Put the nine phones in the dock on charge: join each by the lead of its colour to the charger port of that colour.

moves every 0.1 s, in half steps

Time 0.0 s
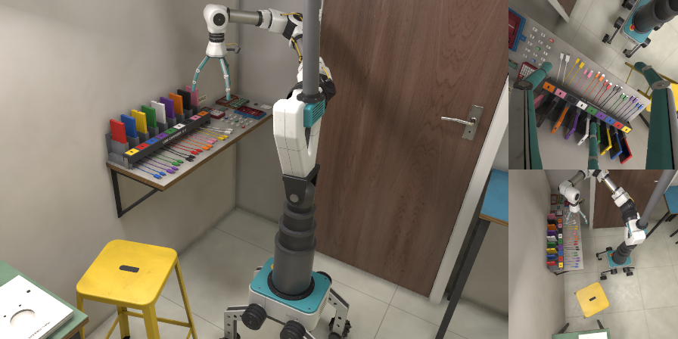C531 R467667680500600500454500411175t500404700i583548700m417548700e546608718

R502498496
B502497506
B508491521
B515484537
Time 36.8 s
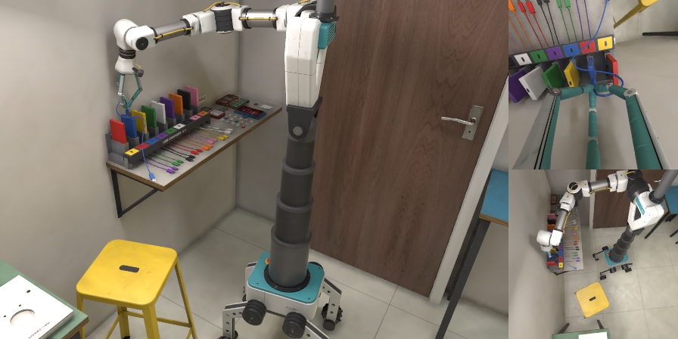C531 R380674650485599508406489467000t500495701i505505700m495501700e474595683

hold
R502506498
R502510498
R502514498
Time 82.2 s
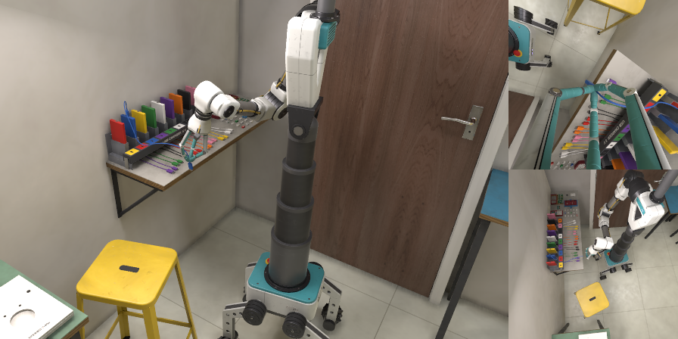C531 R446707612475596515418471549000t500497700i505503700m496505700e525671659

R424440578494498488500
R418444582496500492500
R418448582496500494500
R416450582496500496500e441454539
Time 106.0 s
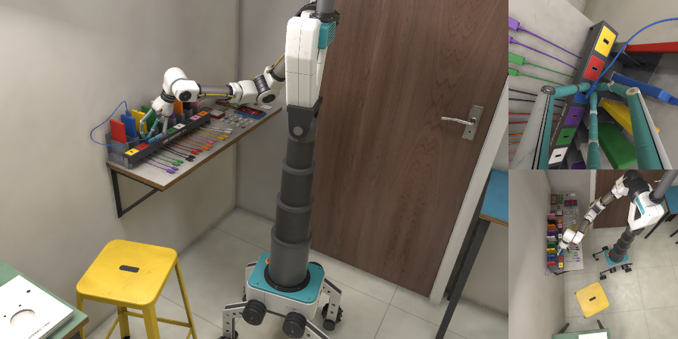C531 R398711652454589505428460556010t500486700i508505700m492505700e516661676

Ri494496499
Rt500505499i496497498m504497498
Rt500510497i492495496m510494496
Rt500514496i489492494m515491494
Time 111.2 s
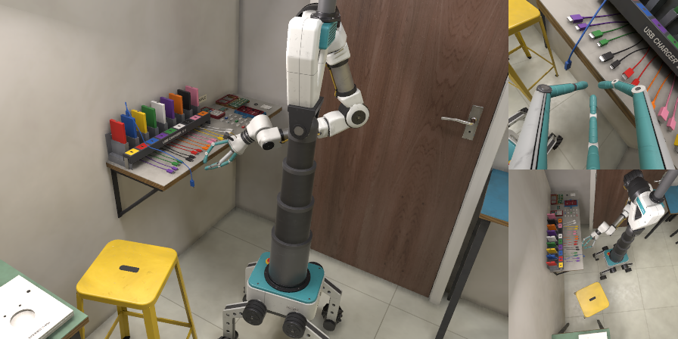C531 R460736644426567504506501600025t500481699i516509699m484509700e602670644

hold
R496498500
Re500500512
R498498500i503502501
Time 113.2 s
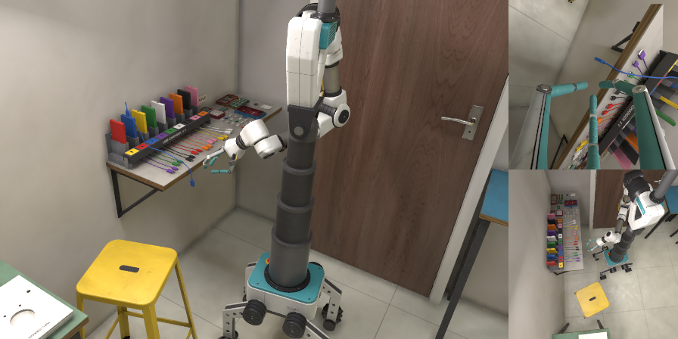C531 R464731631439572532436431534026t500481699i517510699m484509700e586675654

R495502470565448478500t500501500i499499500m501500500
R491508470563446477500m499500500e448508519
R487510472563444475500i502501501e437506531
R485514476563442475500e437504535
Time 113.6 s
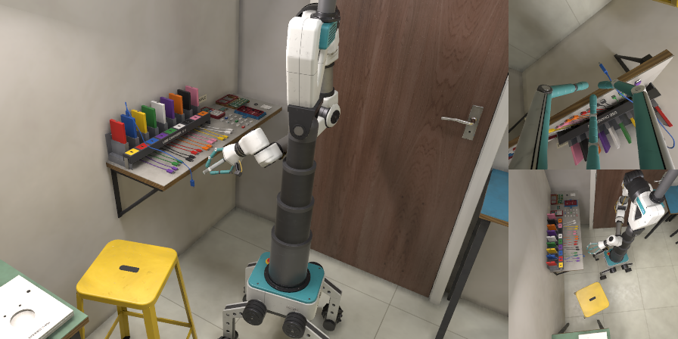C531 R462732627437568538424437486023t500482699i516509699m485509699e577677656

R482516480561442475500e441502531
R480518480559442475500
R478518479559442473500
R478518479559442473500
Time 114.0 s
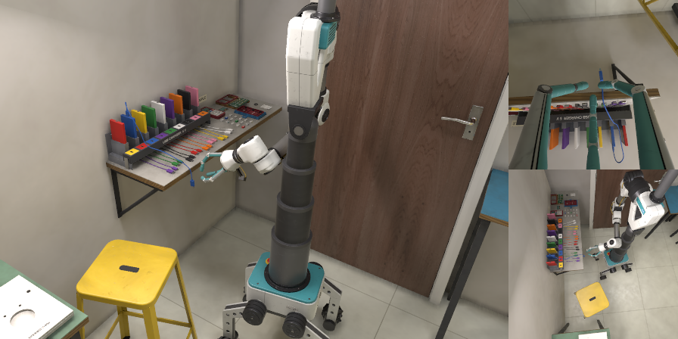C531 R459735624434564539428461442024t500482699i516509699m484509699e567677660

R478518479559442473500
R480518480557444475500
R478518481553448477500
R476522491540460483500
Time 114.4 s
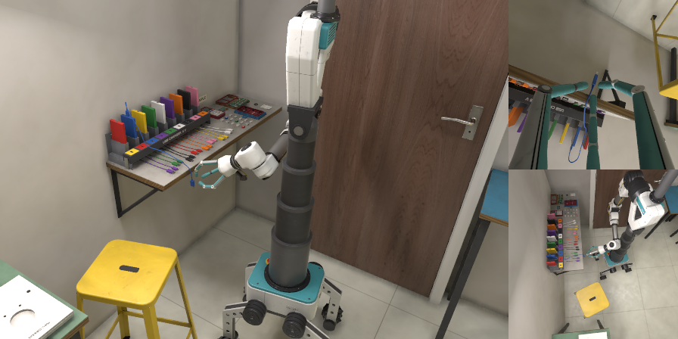C531 R455738621430561538449494414024t500482699i516509699m484509699e559677662

R472522499526474489500e464496515
R478516503512486494500
hold
hold
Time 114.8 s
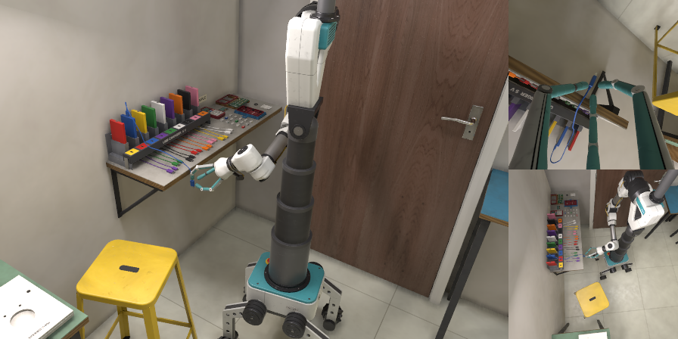C531 R451740621429561537456503410024t500482699i516509699m484509699e554676664

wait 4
R502498496
hold
hold
hold
R494508502500502498500
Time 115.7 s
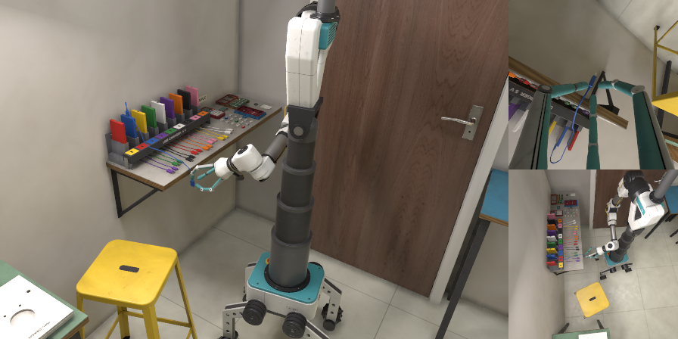C531 R451740621430561536456503410024t500482699i516509699m484509699e554676664

R486516508500504498500
R480520510502506498500
R478518509
R480516508500502498500
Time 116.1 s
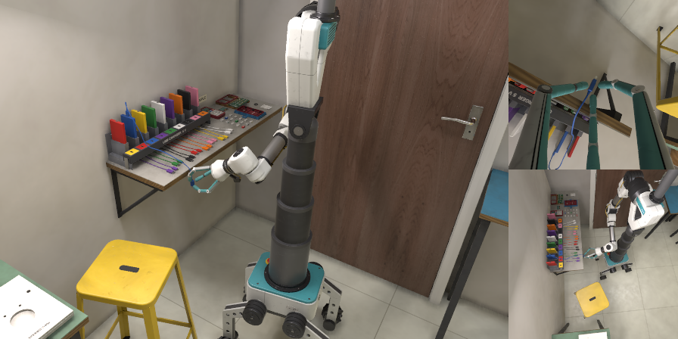C531 R448744623431561539454504411024t500482699i516509699m484509699e552677662

R482514508
hold
hold
hold
Rt500502500i498499500m502499500
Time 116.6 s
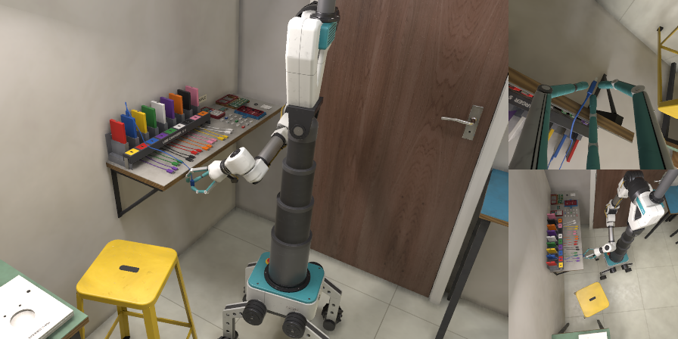C531 R446746624432562538454504411024t500482699i516509699m484509699e551677662

Rt500505500i496498500m504498500
hold
Rt500505500i496498500m504498500
Rt500505500i496498500m504498500
Rt500501500
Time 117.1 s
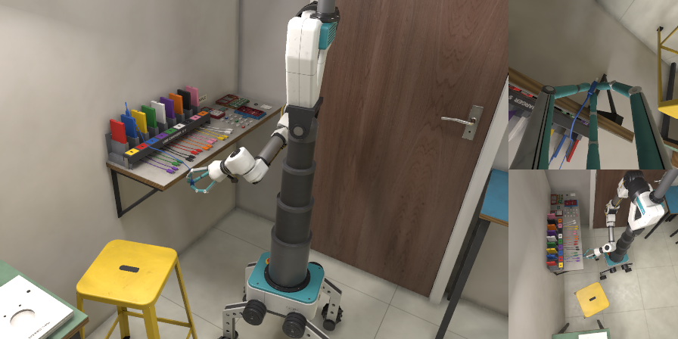C531 R446746624432562538454504411013t500488700i511507700m489507700e551677662

Rt500501499i499499499m501499499
Rt500508497i491494496m509494496
Rt500517494i483489492m517489492
Rt500520492i479486490m521486490
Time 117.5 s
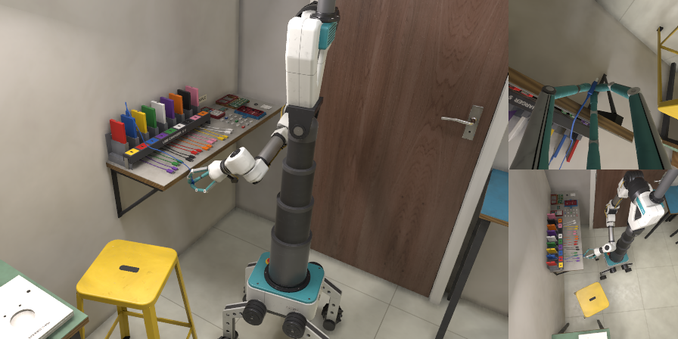C531 R446746624432562538454504411005t500489699i506506698m495506698e551677662

Rt500520492i484487492m516486492
Rt500520492i485486492m515486492
Rt500519493i485485492m514485492
R500498498
hold
Ri486484492m514484492
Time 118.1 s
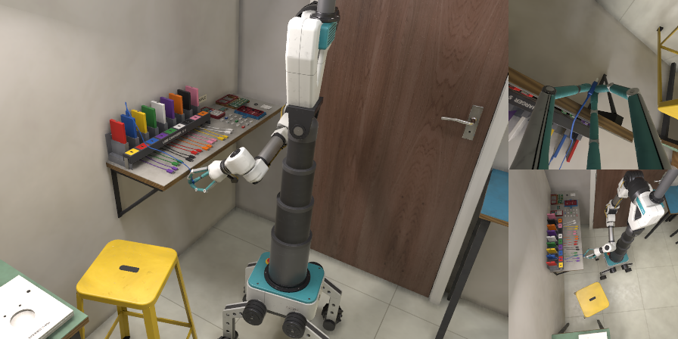C531 R446746624432562538454504411004t500489699i505505697m495505697e551677662

hold
R506490494t500526488i480479487m521479487
R516476488t500528487i478478486m522479486
R522452487t500529487m522478486
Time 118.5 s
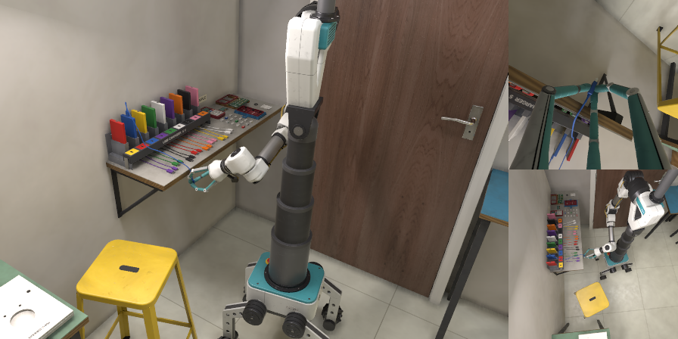C531 R447744623432562538454504411003t500489698i505505697m496505697e551677662

R520424488500502500500t500527488m521478486
R510400492e506496514
R502384498e498494514
R488378506502502500500t500528488i479478487m520478487e488494516
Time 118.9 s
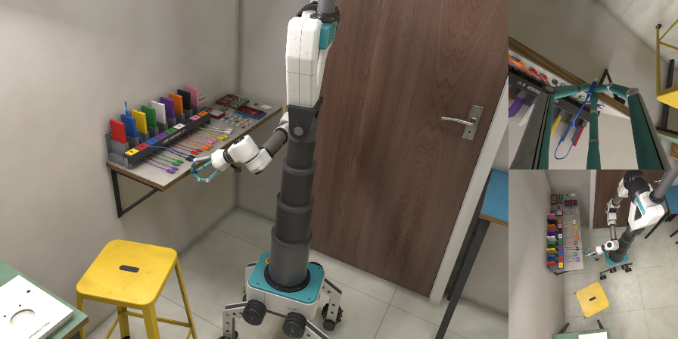C531 R449732622432562538453503412003t500489698i504504697m496504697e553676664

R472380517e478494511
R449392531502504500500e464494513
R431412544500506500500i480478487e452490515
R415428554
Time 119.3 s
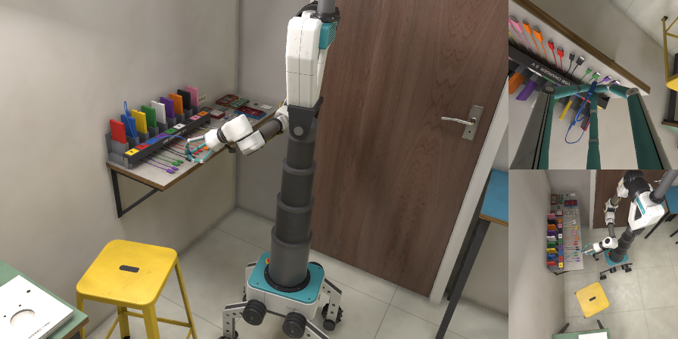C531 R442712627433563540452504412003t500489698i504504697m496504697e548675666

R407442560500506502500i481477487m519478487
R403452562
R400458564500506500500
R396466564i482477488m518477488
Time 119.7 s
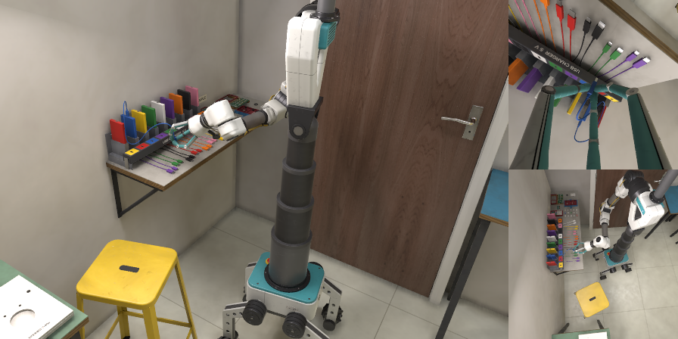C531 R426703638434562542449503414003t500489698i504504697m496504697e538672669

R394474564500504500500e432472518
R397486562
R403498558i483477488m517478488
R423512546500502500500
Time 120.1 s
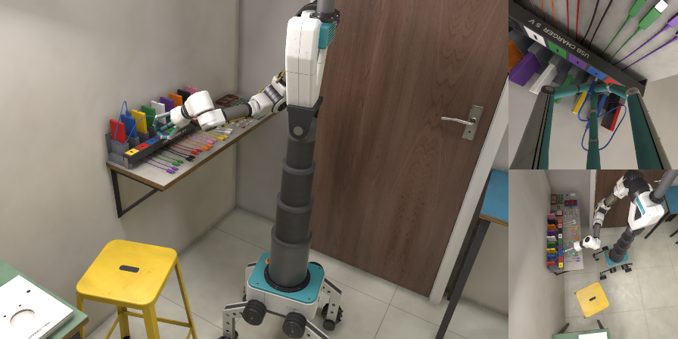C531 R408701649435563543447504415003t500488699i505504697m496503697e527668671

R449526531t500529487m516477488
R474530515
hold
Ri484477488m515478489
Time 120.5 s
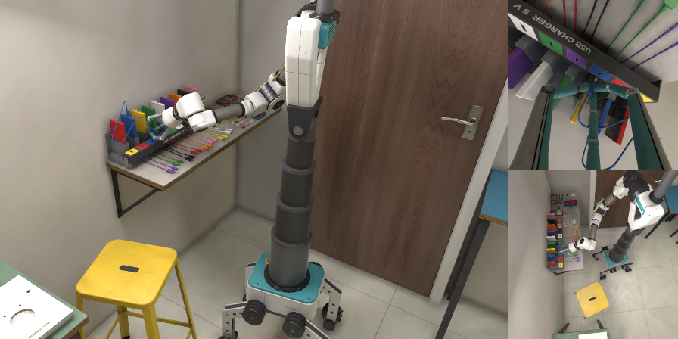C531 R401705654435563543447504415003t500488699i505503697m496503697e523667671

hold
hold
R502504498498500504500t500541479i480474485m520474485
R500510498496498508500t500547474i472470478m527470479
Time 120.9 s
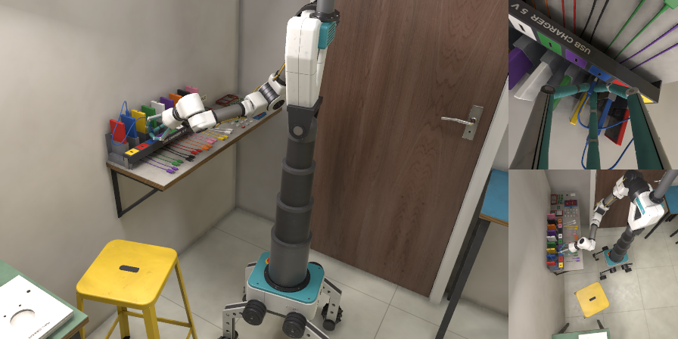C531 R401705654435562543447503415003t500488698i505503697m496503697e524667671

R500514498496498510500t500543477i471469477m529469478
R500514498496498510500t500541479
R500512496496500506500i471468477
R500508496
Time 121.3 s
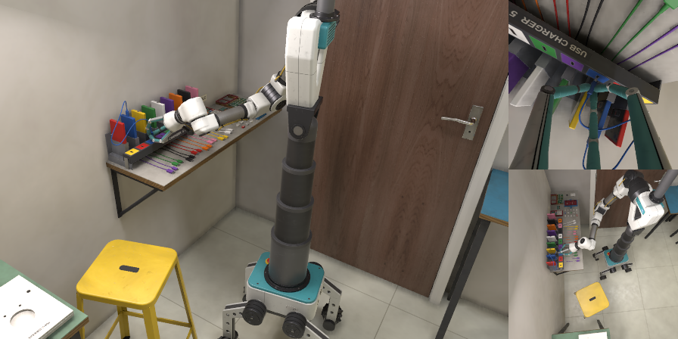C531 R401708654432560541447498415002t500489698i504503697m496503697e526668672

R500506496i472468478m527469479
R502506498
R502506498
R502506498
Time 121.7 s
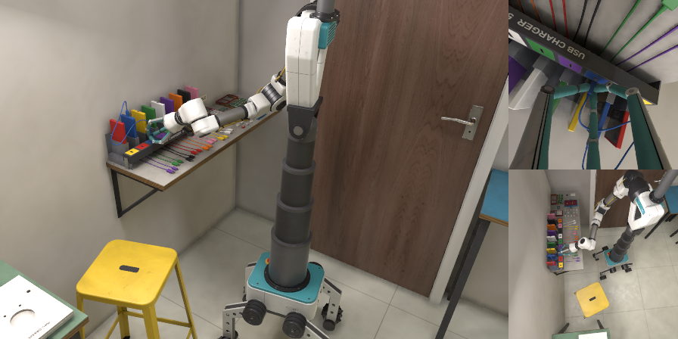C531 R401709653431560541447497415002t500489698i504503697m496503697e527668672

R500506498
Ri474468479m526468479
R500506498
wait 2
R502504498
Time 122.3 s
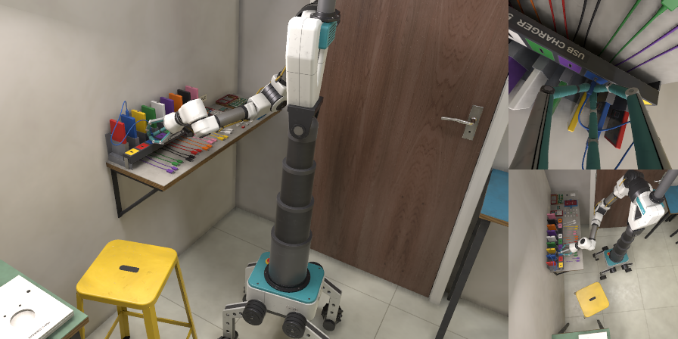C531 R401709653431560541447497415002t500488698i504503697m496503697e526668671

R502502498
hold
R504502498
R504504498
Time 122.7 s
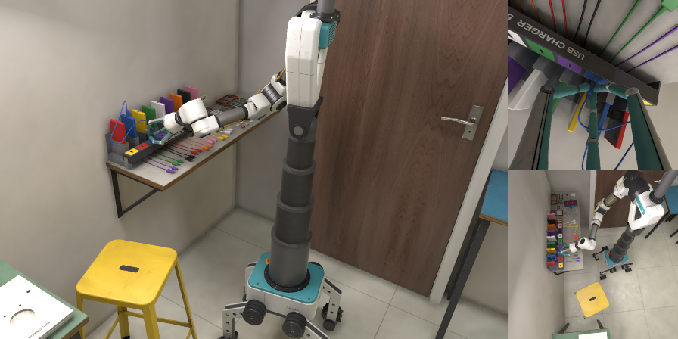C531 R401709653431560541447497415002t500488698i504503697m496503697e527668672

R502506498
hold
hold
hold
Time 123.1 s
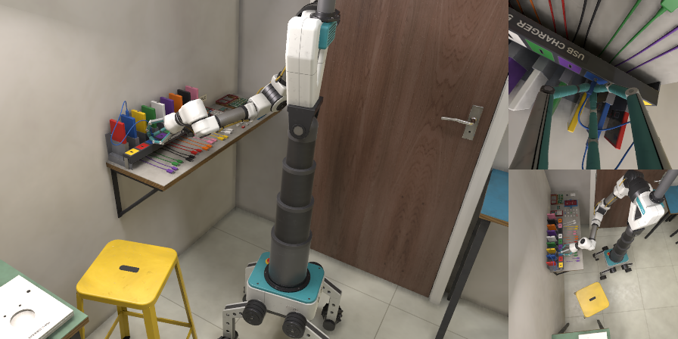C531 R401709653431560541447497415002t500488698i504503697m496503697e527668672

R500508498
R500510498
R500514498
R500516498
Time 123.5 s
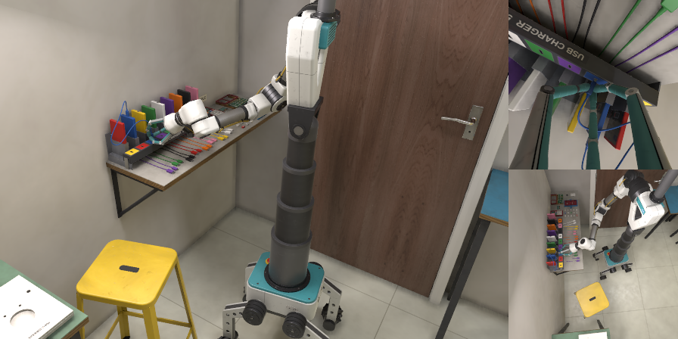C531 R401710653431560541447497415002t500488698i503503697m495502697e527668671

R500518500i476468480
R500520500
hold
hold
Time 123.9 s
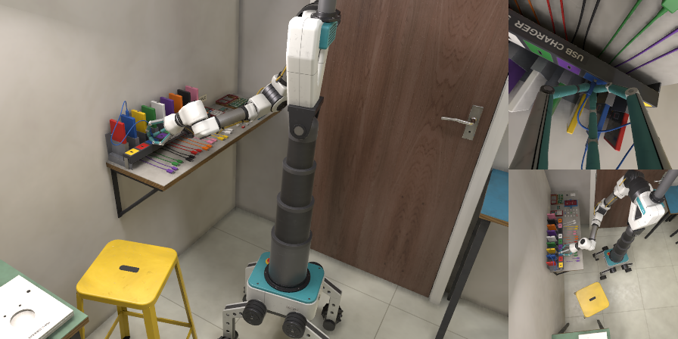C531 R401710653431559541447497415002t500488698i503502697m495502697e526668671

hold
R500520498
R502522498
R502526498
R502528498t500541481i461477473m542477472
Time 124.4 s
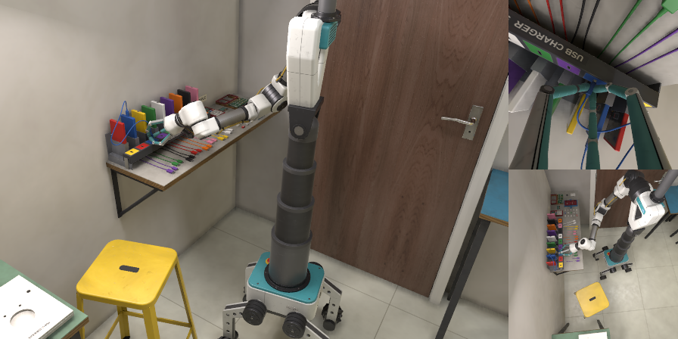C531 R401710653431559541447497415002t500487698i503502697m495502697e527668671

hold
hold
hold
R500512498
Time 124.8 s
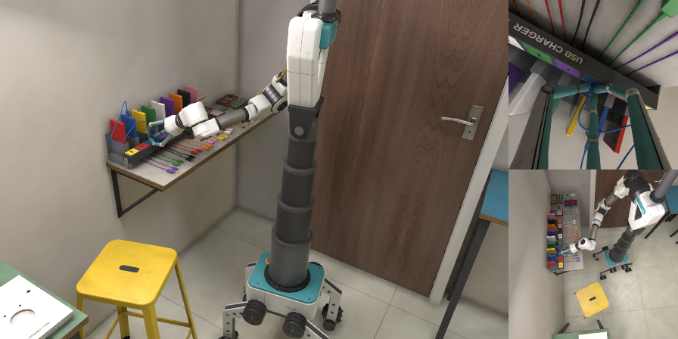C531 R401711653431559541447498415001t500489698i502504696m496504697e527668671

R500506498t500530487i470481481m532481480
R500502498t500511496i489493495m512493495
R500498498t500499500i500500501m499500500
Rt500499500i501500500m499500500
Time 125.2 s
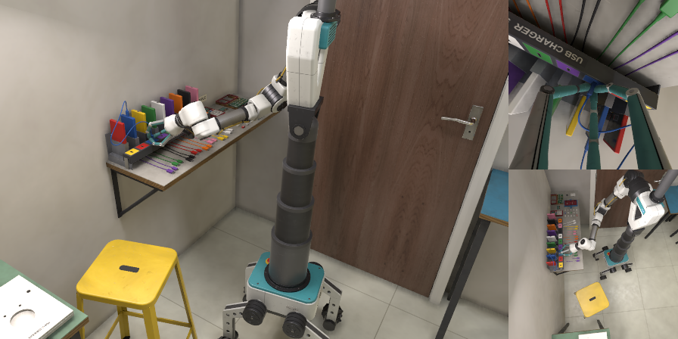C531 R401711653431560541447498415004t500487698i504504697m495504698e527668671

Rt500499500i501501500m499500500
Rt500499500i501501499m499500500
Rt500498500i501501500m498501500
hold
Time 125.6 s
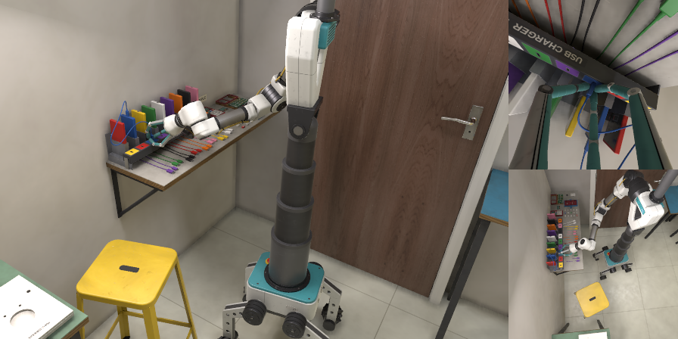C531 R401712653431560541447498415008t500485698i505506697m493505698e527668671

Ri501500500
R508490494t500501500
R520478486i505502500m496502500e508500510
R535470477i506502501m496502501
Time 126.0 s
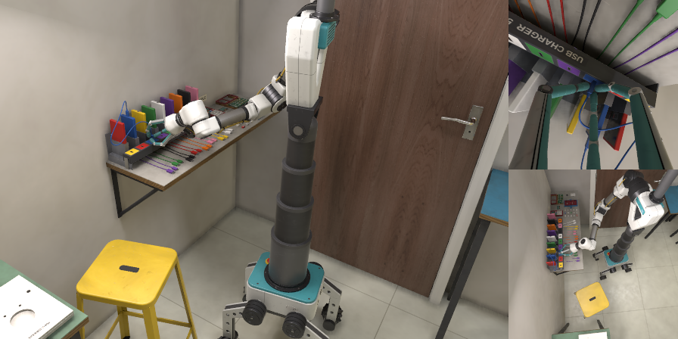C531 R403710652431560541447497415013t500485698i508507697m490507698e527668671

R549468463t500500501m496501501
R563480447t500499501i504501502m497501501
R574500432498502500500t500498501i503501501
R576522424494506502500t500503500i499499501m502499500
